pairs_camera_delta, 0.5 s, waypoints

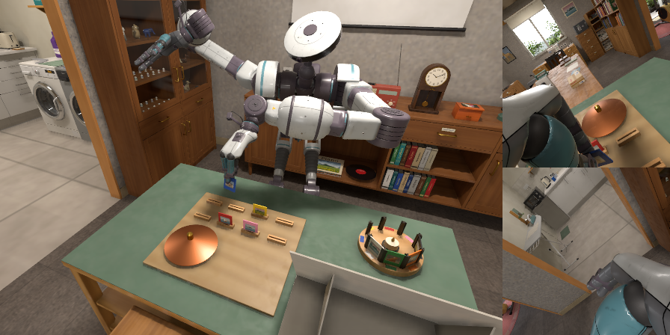R -399 -416 1001, -51 72 -47, -68 0 74, 119, tips 21 -14 152, 30 130 154, 6 130 155. L -73 37 894, -12 92 37, 38 -30 88, 0, tips 21 -45 154, 25 -63 154, 9 -54 84. Base. Camera 648, 0 -85 -53

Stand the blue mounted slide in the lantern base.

R: position x=+0 y=+0 z=+0 rotation rx=+0.1 ry=+0.2 rz=+0.1 | L: position x=+109 y=+17 z=-37 rotation rx=-8.5 ry=+16.7 rz=+9.4 thumb thumb_x=+1 thumb_y=-11 thumb_z=-3 index index_x=+1 index_y=+4 index_z=-2 middle middle_x=+0 middle_y=-2 middle_z=-5 | base forward=+0 left=+0 turn_left=+0.0
